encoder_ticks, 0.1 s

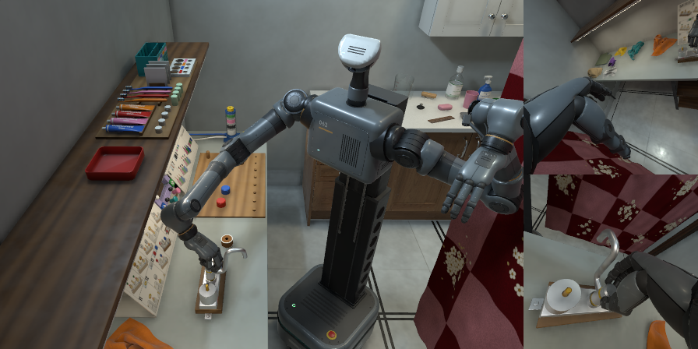R joints 49 31 -36 64 88 -86 -80, 614 -142 127, 0 0 -100, -26 97 0, 25, tips 17 25 123, 25 66 124, 6 67 124, -13 40 65. L joints -24 68 89 135 107 -114 23, 266 441 545, 0 0 -100, -100 0 0, 96, tips 17 13 122, 29 -106 123, 6 -107 125, -18 -107 121. Torso joints 775. Base. Camera 1124 594 1158, -58 -56 -60, -69 72 0
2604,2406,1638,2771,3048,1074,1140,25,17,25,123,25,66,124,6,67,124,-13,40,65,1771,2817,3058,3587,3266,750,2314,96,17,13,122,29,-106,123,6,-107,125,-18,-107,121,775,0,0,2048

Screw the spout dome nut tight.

2510,2454,1665,2927,2977,1200,1393,9,18,40,120,25,61,123,6,61,122,-13,40,62,1772,2816,3059,3588,3267,749,2315,96,17,13,122,29,-106,123,6,-107,125,-18,-107,121,775,0,0,2048
